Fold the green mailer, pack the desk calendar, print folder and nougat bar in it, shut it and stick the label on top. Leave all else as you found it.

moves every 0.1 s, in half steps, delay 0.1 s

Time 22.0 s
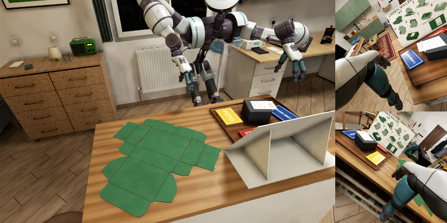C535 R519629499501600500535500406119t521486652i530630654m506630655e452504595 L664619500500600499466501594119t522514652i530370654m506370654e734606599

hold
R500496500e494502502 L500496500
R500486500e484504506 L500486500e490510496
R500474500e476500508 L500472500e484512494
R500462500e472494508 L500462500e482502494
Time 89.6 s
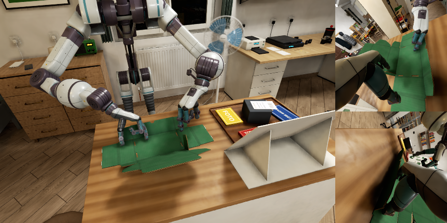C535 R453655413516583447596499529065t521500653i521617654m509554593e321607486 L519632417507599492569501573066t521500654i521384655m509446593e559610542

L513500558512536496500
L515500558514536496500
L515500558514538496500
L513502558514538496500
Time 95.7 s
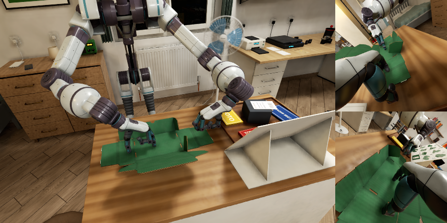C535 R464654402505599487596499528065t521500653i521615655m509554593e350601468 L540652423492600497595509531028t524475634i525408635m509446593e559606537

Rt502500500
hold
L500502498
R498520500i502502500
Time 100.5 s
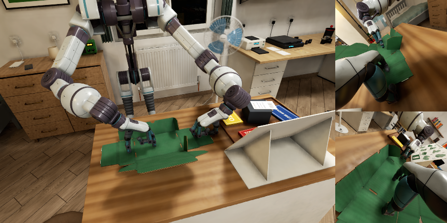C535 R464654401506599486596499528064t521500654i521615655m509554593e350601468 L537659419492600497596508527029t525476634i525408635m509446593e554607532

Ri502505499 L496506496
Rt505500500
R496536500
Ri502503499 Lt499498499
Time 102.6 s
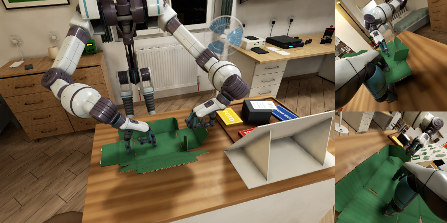C535 R464654401505599486596499529066t521499653i521617655m509554593e350601468 L531645418487599497596514526026t523474632i525408635m509446593e555606532

L520498508494504526500
L518500508496504524500t501501500
Rt505503501i502496501 L514500504496502520500
L510504500498500514500
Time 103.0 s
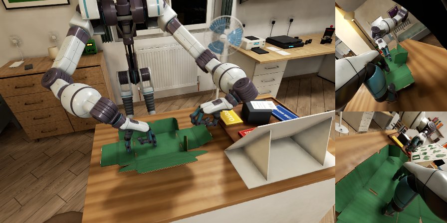C535 R464654402505599486596499529066t521499653i521617654m509554593e350601468 L535643421467594492591534523028t524475633i525408635m509446593e555608534

L506504498
hold
Rt505504501
Ri502495502
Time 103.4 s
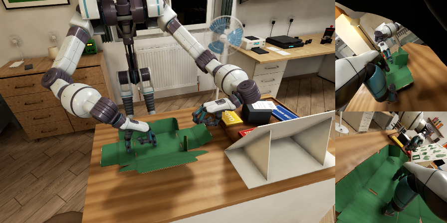C535 R464654401505599486596499529066t521499653i521617654m509554593e350601468 L535643421463592491590538522028t524475633i525408635m509446593e554609534

hold
Ri502495501 L500506496
L500508496
Rt505504500
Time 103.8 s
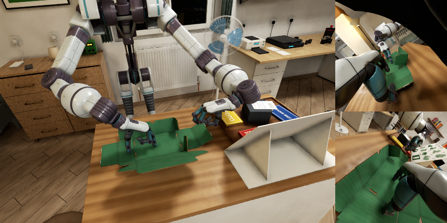C535 R464654402505599486596499529066t521499654i521617655m509554593e350601468 L535643421463593491590538522028t524475633i525408635m509446593e554608534

Ri502494501
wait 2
Rt505505501 Li500500501
Lt500502504i499496507
Lt500512515i497484516
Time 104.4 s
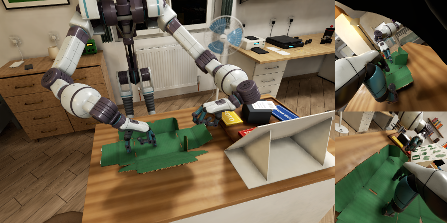C535 R464654402505599486596499529066t521499653i521617654m509554593e350601468 L535643421463593491590538522028t524475633i524408636m509446593e554609534

Rt505506501i502493501 Lt500525519i497472517
Lt500531513i499474509
Lt499524504i500482501
Lt498512500
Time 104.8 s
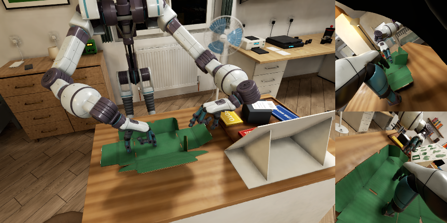C535 R464654402505599486596499529066t521499653i521617654m509554593e350601468 L535643421463593491590538522074t524505653i521376654m509446593e554609534

Rt505507501 Lt497505499
Rt505507502 Lt498502499
Ri502492502 L500506496t499496501i500501501
L496512496t500491501i500504501
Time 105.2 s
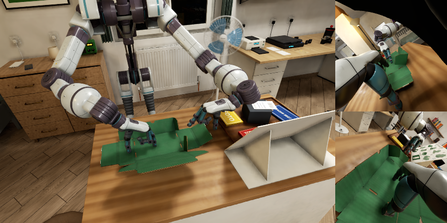C535 R464654402505599486596499529066t521499653i521617654m509554593e350601468 L535644421463593491590538522084t521513652i521372653m509446593e554609534

Rt505507501 L492520494t500488501i500507501
Ri503492501 L488522492t500489500i500509501
L486520492i500510501
L484516492i500510500
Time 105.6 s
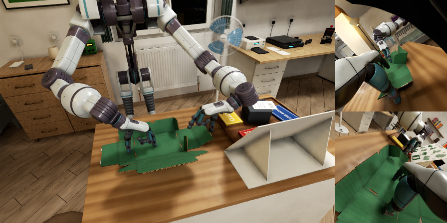C535 R464654402505599486596499529066t521499653i521617655m509554593e350601468 L533646421463593491590538522065t521499656i521381654m509446593e553610534

Rt505508501 L482512492t500498498i500510500
L482508492t500495500i500510500
Ri502491501 L484508492t500492500i500510500
L484508492t500499500i500510500
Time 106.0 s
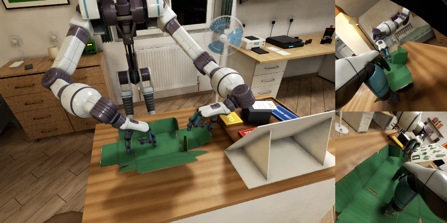C535 R464654401505599486596499529066t521499653i521617654m509554593e350601468 L529648420463593491590538522052t521494653i521396655m509446593e551611534

L484506492i500511500
L484506492t500496500i500502500m500500499
L484506492t500484500i501508499m500500497
Rt505509501i503490502 L484506492t501473499i503517497m500501496
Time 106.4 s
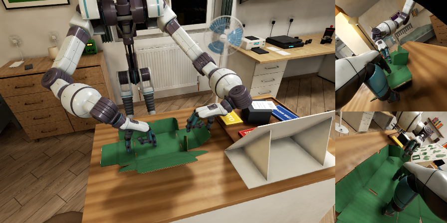C535 R464654402505599486596499529066t521499653i521617654m509554593e350601468 L526648419463593491590538522047t521492653i521404655m509446592e551612533

Rt505509500 L484506492t502471497i504524496m500500496
L484506492t501481497i502516497m500500496
L484504492t499507501i497486503m500500503
Rt505510501 L484496492t499513502m500501504e502498498
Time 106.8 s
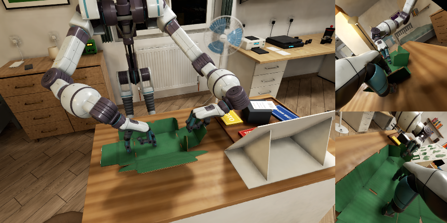C535 R464654401506599486596499529066t522499652i521617655m509554593e350601468 L523649418463593491590538522015t522469652i524422652m509446588e549613533

L484488492t499512502
Ri502489502 L488476492t499506501m500499502
Rt505510502 L488470492
L482460492t499500500
